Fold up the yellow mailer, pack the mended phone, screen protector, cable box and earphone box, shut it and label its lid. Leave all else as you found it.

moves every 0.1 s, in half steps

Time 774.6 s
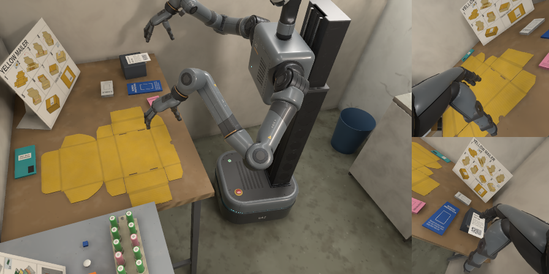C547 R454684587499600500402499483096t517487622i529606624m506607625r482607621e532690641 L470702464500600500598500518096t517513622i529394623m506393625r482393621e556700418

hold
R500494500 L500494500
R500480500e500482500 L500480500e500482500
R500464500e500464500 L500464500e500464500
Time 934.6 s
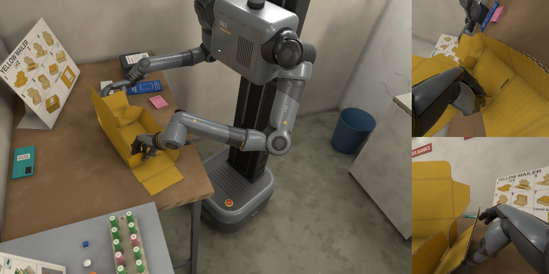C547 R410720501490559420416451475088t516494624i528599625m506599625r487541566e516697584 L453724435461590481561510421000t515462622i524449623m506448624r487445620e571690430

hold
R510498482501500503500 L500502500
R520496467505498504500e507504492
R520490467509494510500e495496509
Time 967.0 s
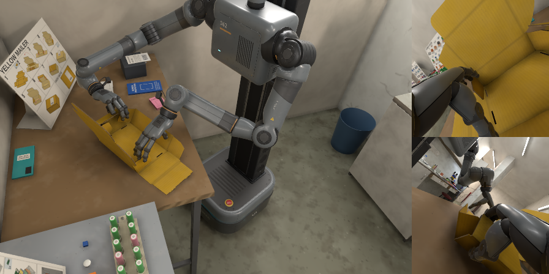C547 R423718482538581456565443450057t516508623i527582624m506581624r487541561e448669569 L461717441493599490560513579096t517525616i530382617m506377616r481381614e565695443

Rt500505500 Lm500507503
Rm500501500r500500501 Lm500508503
Lm500508503
Rt500504500 L501502498t500495502i499505503m500510505r500505503
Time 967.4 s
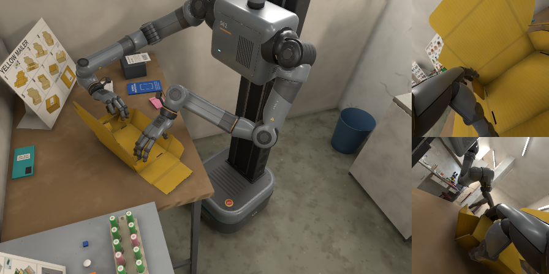C547 R423718482538581456565443450057t516508623i527582624m506581624r487541561e448669569 L461716441493599490560513579096t517525616i530382617m506379617r481382614e565695443

L502490501m500508504
Rt501505500 L503472503i499506504m500507504r500505503
Rt501506500m500499500 L504452506t500497501i499505503m500506503r500504503
Rr500500499 L505452504500510500500t500493504i499509505m500509504r501508504
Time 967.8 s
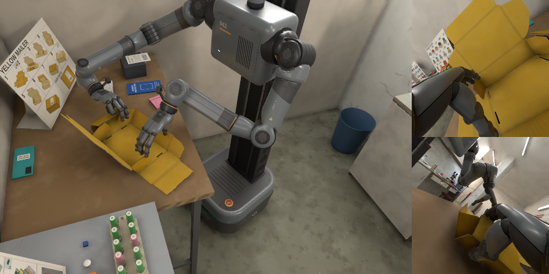C547 R422718482538581456565443450057t516508623i527582624m506581624r487541561e448669569 L462709442493599491561511578096t517520618i530390621m506388622r482388618e563695443

L503470499494526498500t500491504i499512504m500512503r501511503
L504486495492538497500t500493503i499511503m500511502r501512502
Rt500505500 L504492493492540499500t500492503i499508501m500510501r501510501
Rt500504500m500501500 L504492493492540499500t500491502i499510500m500512500r501512500e531484460
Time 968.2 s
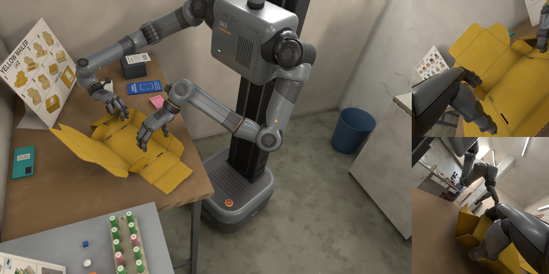C547 R422718482538581456565443450056t517508623i527582624m506581624r487541560e448669569 L463706441492599488578514561093t517511622i528402625m506401625r483401621e567693437

Rr500500501 L504490495492540499500t500492501i499511500m500512500r501512500e527482457
L501490496492542499500t500493500i499511500m500512500r501512500e526482460
L502492494492542499500t499491500i499511500m500512500r501512500e527480465
L503492492492540499500t499488500i499509500m500505500r500505500
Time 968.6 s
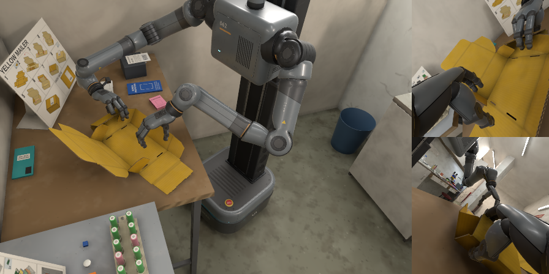C547 R422718482538581456565443450057t517508623i527582624m506581624r487541561e448669569 L463704439488598484594516529064t517498624i527418625m506418625r484418621e573689428

Rt500505500 L503492492492540499500t500488500i500504500m500505500r500505500
L503492492492540499500t500489500i500502500m500503500
L503492492492540499500t500497500i500504499
L501494490492540499500t501489499i499509499m500505499
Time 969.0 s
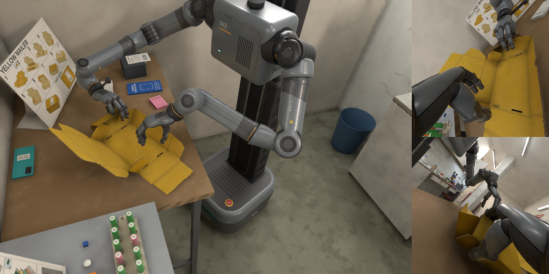C547 R422718482538581456565443450057t516508623i527582624m506582624r487541561e448669569 L463702437484597481599516498049t517488624i526423624m506422625r485421621e578683420

L499494489492540499500t500497500i500499500m500501500
L499498489492540497500t500493500i500501500m500502500
L499498489492540497500t499502500i500496500m500498500
L498500489492540499500i500498500
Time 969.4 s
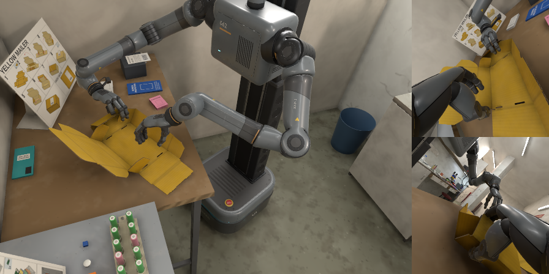C547 R422718482538581456565443450057t516508623i527582624m506582624r487541561e448669569 L463702435480596481594514470041t517482623i526424624m506423624r485421621e580675413

L498502489492540499500t500503500
L496504486492538499500
L493504483492536497500
L492504487496528499500
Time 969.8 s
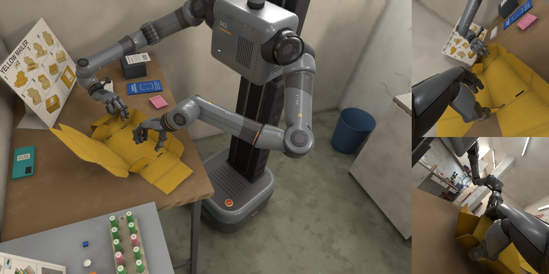C547 R422718482538581456565443450057t516508623i527582624m506582624r487541561e448669569 L461702432474595481580510441046t517485623i526422624m506422624r485421621e579666407

L496502492
L501500498500502500500
hold
hold
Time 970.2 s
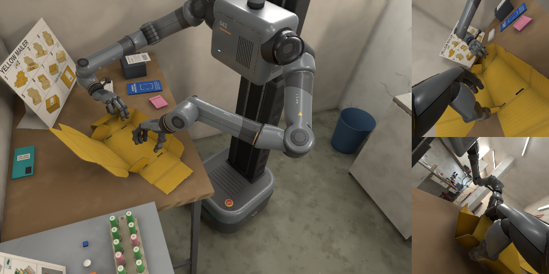C547 R422718482538581456565443450057t516508623i527582624m506582624r487541561e448669569 L461703432474595482578510439046t517485623i526422624m506422624r485421621e578664406

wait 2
L502500501
hold
L502498501
hold
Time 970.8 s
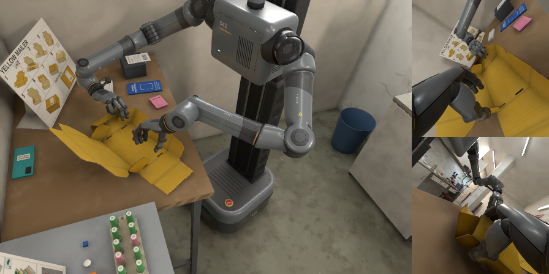C547 R422718482538581456565443450057t516508623i527582624m506582624r487541561e448669569 L461702432474595482578510439046t517485623i526422624m506422624r485421621e578665406

hold
L473518474509500486500t500497500i500502500m500502500r500503500
L448538453515498474500t500495500i500505500m500504500r500505500
L457564464514498477500t500495500m500504500r500505500
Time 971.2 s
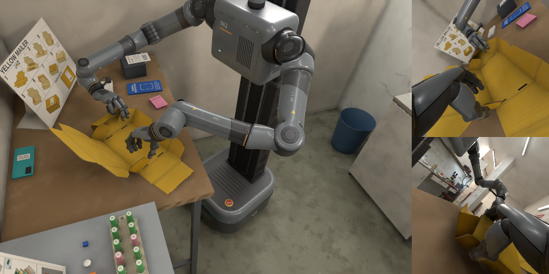C547 R423718482538581456565443450057t516508623i527582624m506582624r487541561e448669569 L455708426486598489580505440040t517481623i526426624m506425624r485425621e570663405

L484580486508498488500t500496500i500504500m500504500r500505500
L501556498t500496500i500504500m500504500r500505500
L506518500t500496500i500504500m500504500r500505500
Lt500496500i500504500m500504500r500505500
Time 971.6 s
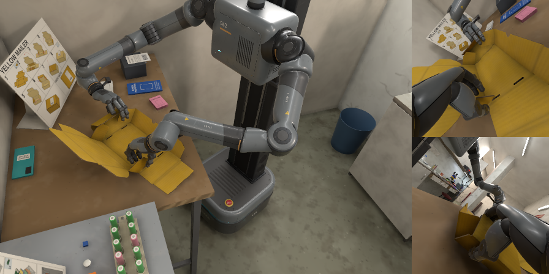C547 R423718482538581456565443450057t516509623i527582624m506582624r487541561e448669569 L454718425489599491580504440030t517477624i526431624m506429624r485431621e566666408

L500500500t500496500i500504500m500504500r500505500
L497500501t500496500i500504500m500504500r500505500
Lt500496500i500504500m500504500r500505500
Lt500496500i500504500m500504500r500505500
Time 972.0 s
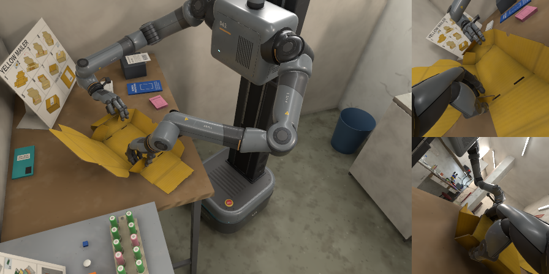C547 R422718482538581456565443450057t516509623i527582624m506582624r487541561e448669569 L454718425489599491580503440021t517472624i525435625m506435624r486437621e566666408

Lt500496500i500504500m500504500r500505500
Lt500496500i500504500m500504500r500505500
Lt500495500i500505500m500504500r500506500
Lt500495500i500505500m500504500r501506500
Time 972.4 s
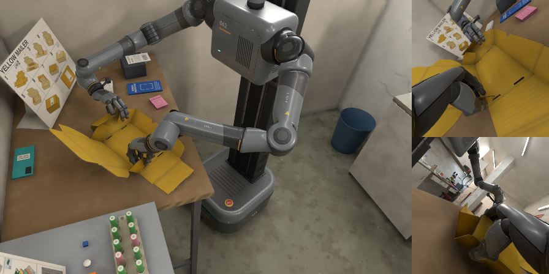C547 R422718482538581456565443450057t516509623i527582624m506582624r487541561e448669569 L454718426489599491580504440012t517468624i525440625m506439624r487443621e566666408

Lt500495500i500505500m500505500r501506500
Lt500501500i500505500m500505500r500501499
Li500505500m500505500r500500499
Lt500501499i500504500m500505500
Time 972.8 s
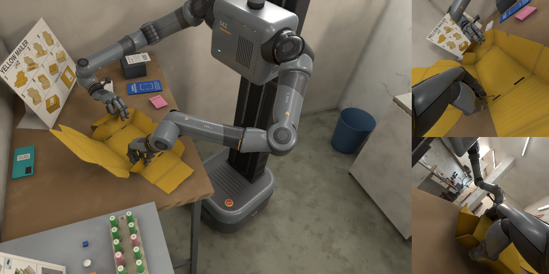C547 R422718482538581456565443450056t516509623i527582624m506582624r487541561e448669569 L454718426489599491580503440005t517468624i524447625m506446624r487444621e566666408

Rt500504500 Lt500493498i500503499m500501499r500502499
Lt502481494i499508496m500503498r500503499
Lt503471489i499513493m500506496r500505498
Lt504471488i499515493m500508496r500506497
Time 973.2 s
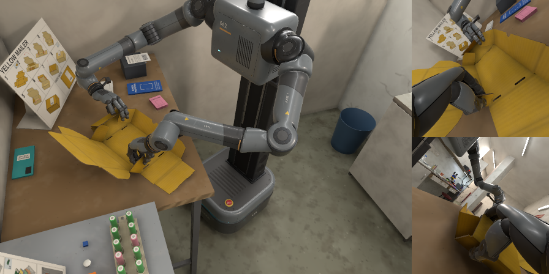C547 R422718482538581456565443450056t516509623i527582624m506582624r487541561e448669569 L454718426489599491580504440000t517462623i524449624m506446624r487444621e566666408

L502500501499500502500t504473488
L506504508495500509500t504474488i499516492m500509495
L512508515490502516500
Rt501503500 L515514518487502519500r500504498
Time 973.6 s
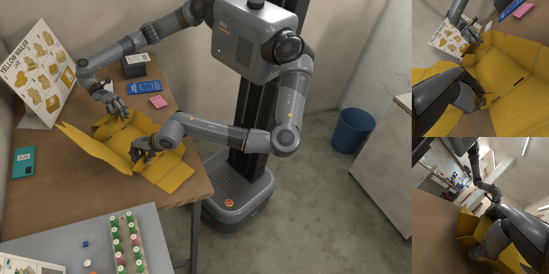C547 R422718482538581456565443451056t516509623i527582624m506582624r487541561e448669569 L455719427483598487579506440000t517461623i524448624m506447623r487446620e570667408

Rr500500501 L515516518485502520500
L515518518483502520500
L513522517482500517500i499517491m500508496r500502499
L513524517480500516500
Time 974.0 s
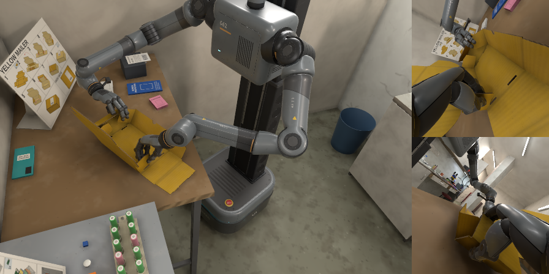C547 R422718482538581456565443451056t516509623i527582624m506582624r487541562e448669569 L457722430467590473577510438000t517461622i524448624m506447623r487446620e578673411

L513528517480500514500
L509534511489500509500
L503538505
L498530499
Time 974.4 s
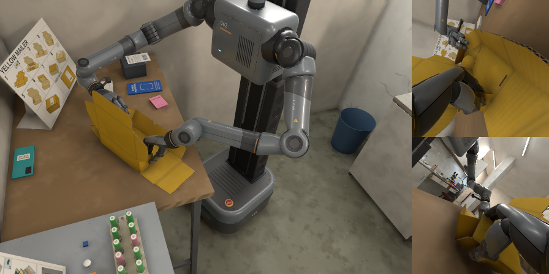C547 R423718482538581456565443451057t516508623i527582624m506582624r487541562e448669569 L458726432461585466577510437000t516461622i524448624m506447623r487447619e582679416

hold
Rt501505500 Lt504474488i499516493m500506498r500501500
Rr500500499
Rm500499500
Re510518495
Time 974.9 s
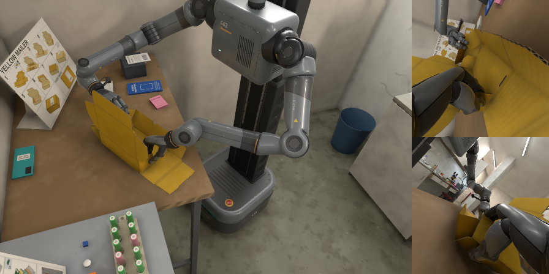C547 R423718482538581456565443451057t516508623i527582624m506581624r487541562e448669569 L458726432461585466577510437000t516460622i524447624m506447624r487446620e582680417

Re523536489
Re527540484
Re528540480
Rt501504500m500501500e527538475
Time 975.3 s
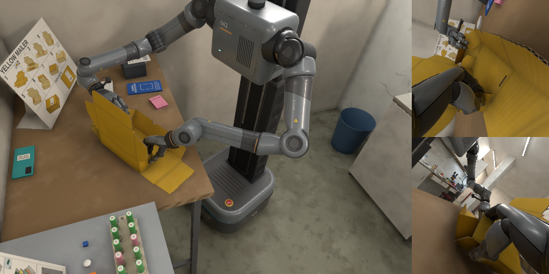C547 R423718482538581456565443451057t516508623i527582624m506581624r487541561e454677565 L458726432461585466577510437000t515460622i524447624m506447624r487446620e582679417

Re526534473
hold
hold
R496502499501500498500t501505500
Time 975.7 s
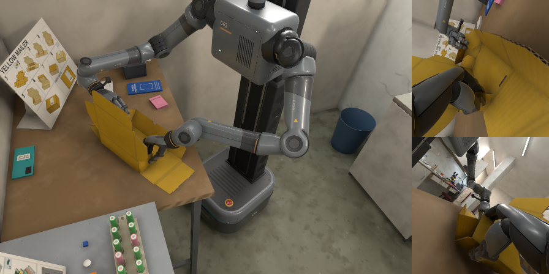C547 R423718482538581456565443451057t516508623i527582624m506582624r487541561e457682562 L458726432461585466577510437000t515460622i524447624m506447624r487446620e582679417

R495500503492498491500t501502500i500499500
R496498507485498482500t500499500i500501500
R497494503487502481500m500501500
R501494498494506485500
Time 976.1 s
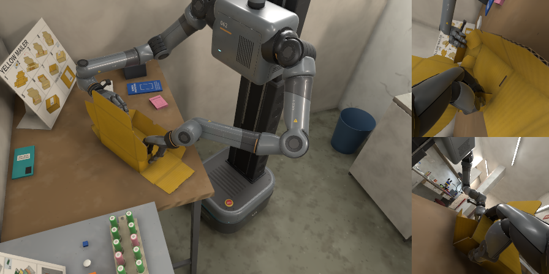C547 R423717483546574450559433455061t516505623i527583624m506582624r487541561e457682560 L458726433461585466577510437000t515460622i524447624m506447624r487446620e582679417

R502492494499512489500t500501500i500501500m500502500
R503492491503516491500t501501500i500501500m500502500
R502492488505522491500t502496500i501509500m500509500r500500501
R503492484505526491500t502500500i501506500m500505500r500499502 L502522494
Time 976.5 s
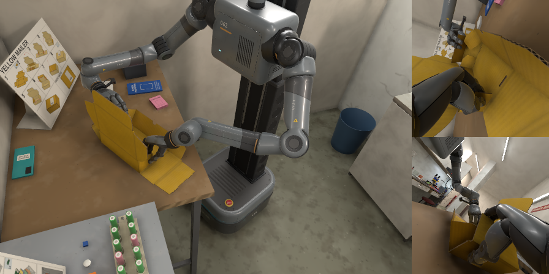C547 R424714481544571445549430448069t515501623i527587624m506586624r487541562e460684564 L458726432461585466577510437000t515460622i524447624m506447624r487446620e582679417

R501494484506530489500t503496501i501510500m500508500r500499504
R499494485508532488500t503499501i500504500m500503500
R498494487508534488500t503495500i501507500m500508500r500500503
R496494486506536489500t502498500i500502500m500505500
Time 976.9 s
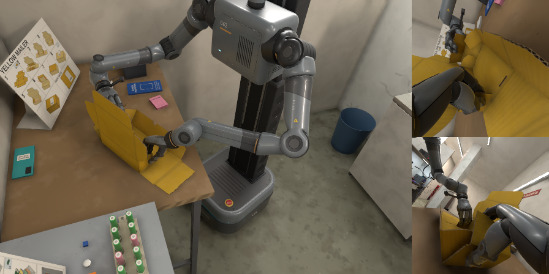C547 R423712478535571439527430434087t517493623i528597624m506595624r487540566e468688571 L458726432461585466577510436000t515460622i524447625m506447624r487446620e582679416

R496494486504540489500t502494499i500503501m500508500
R494496487503542491500t502499500m500503500
R494498487505542491500t502496499i500503501m500507500
R493498489507540492500t502500500i500502500m500502500
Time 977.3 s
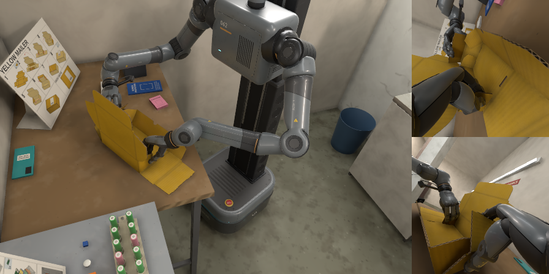C547 R422711476522571433504431428096t516487621i528600625m506601624r487540566e478692578 L458726432461585466577510436000t515460622i524447624m506447624r487446620e582679416

R492498506505542491500t503499499i501506498m500507500
R491500527503544491500m500505500
R503504547499542489500t505501500m500504500
R519506561497540495500t503503501m500502500 L499522496
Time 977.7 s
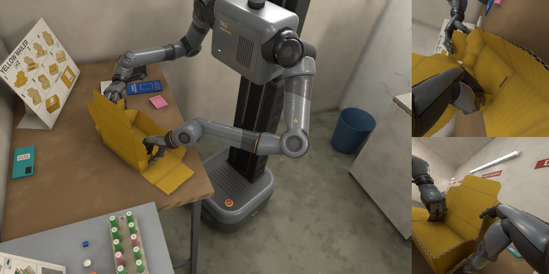C547 R422711483504571430475433430096t518486620i529606623m506609624r487540567e491693587 L458726432461585466577510436000t515460622i524447624m506446624r487445620e582679416

R541506558497540501500t503505501
R562504542497538508500t502505501m500499500
R569506509500534513500t499501501m500498500e628494508
R560504478503530516500t497498501e613504471
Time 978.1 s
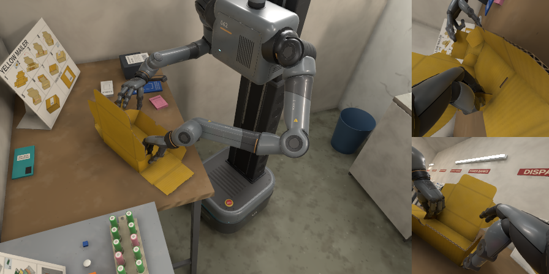C547 R434711490480570431462430440096t519490622i529606623m506608624r487540567e517691594 L458726432461585466577510436000t515460622i524448624m506446624r487445620e581679416

R524500462505520510500t497497500
R489498458504512501500m500499500e519526443
R475498462510504495500e487526451
R476496466515498492500e472524457 L504522495
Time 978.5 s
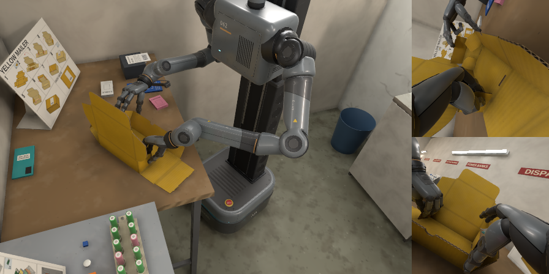C547 R433711483474572436458431440096t517487622i529606623m506607624r487540566e525696583 L458726433460585466576510436000t515460622i524447625m506446624r487446620e581680416

R479494470515498492500e469520462
R482494473513498492500r500500501e468516470 Li499518491m500508496
R484496478510498495500e471510480
R485498482508500496500e475506487
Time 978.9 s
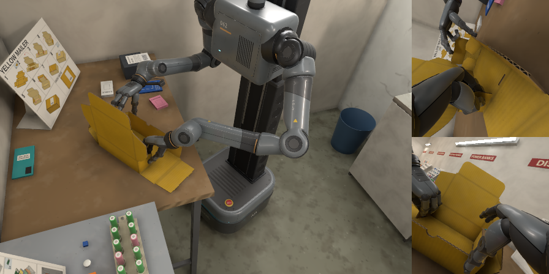C547 R429709477479579443456440433096t517486621i529606623m506607624r487540567e518699576 L458726432460585466576510436000t515459622i524446625m506446624r487445620e581679416

R489500488e480502497
R494502492e485500508
Rt500501500
Rt500502500
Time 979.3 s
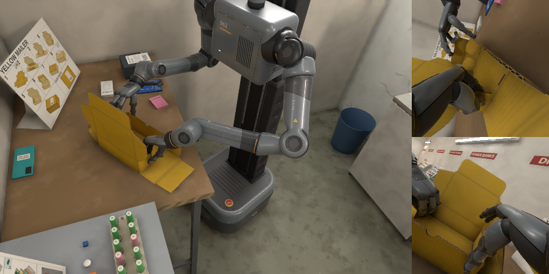C547 R428709476479580444455441433096t517486621i529606623m506607624r487540567e515700577 L458726432460585466577510436000t515459622i524446625m506446624r487445620e582679417

hold
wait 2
R497502497t500500499
Rt500497498 L503522497
R496502499t500496498
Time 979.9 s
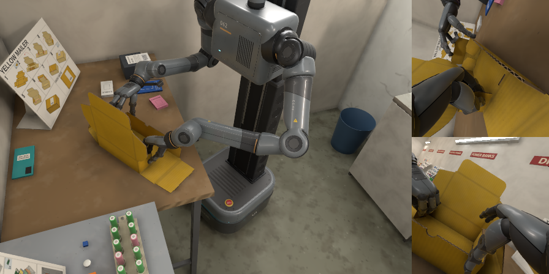C547 R428709476479580444455441433096t517485619i529606623m506607624r487540567e514700577 L458726432460585466577510436000t515460622i524446625m506446624r487445620e581680417

hold
Rt500500501
Rt500502502
Rt500503502
Rt500503502
hold
